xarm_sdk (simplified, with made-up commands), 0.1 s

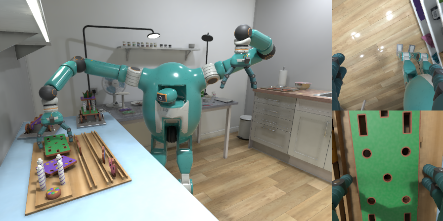R 405 -549 37, 14 10 -98, 57 -82 0, 110, tips 0 -64 145, 12 62 146, -12 62 147. L 316 314 299, 0 0 -100, 0 -100 0, 126, tips 0 75 145, 12 -74 147, -12 -74 147. Base. Camera 1250 3 414, -97 -3 -25, -3 100 0
right.set_servo_cartesian([405.4, -549.2, 37.4, -179.9, -10.1, 34.8])
right.set_gripper_position(739)
right.move_thumb(0.0, -64.3, 145.3)
right.move_index(11.5, 62.3, 146.5)
right.move_middle(-11.5, 62.4, 146.5)
left.set_servo_cartesian([316.4, 313.6, 299.0, 179.9, -0.1, 0.1])
left.set_gripper_position(850)
left.move_thumb(0.0, 75.1, 145.4)
left.move_index(11.5, -74.0, 146.6)
left.move_middle(-11.5, -74.0, 146.6)
base.move(0.0, 0.0, 0.0)

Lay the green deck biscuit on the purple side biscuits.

right.set_servo_cartesian([405.5, -549.2, 37.6, -179.9, -10.1, 34.8])
right.set_gripper_position(587)
right.move_thumb(0.0, -50.3, 145.3)
right.move_index(11.5, 50.3, 146.5)
right.move_middle(-11.5, 50.4, 146.5)
left.set_servo_cartesian([316.6, 313.4, 299.0, 179.9, -0.1, 0.1])
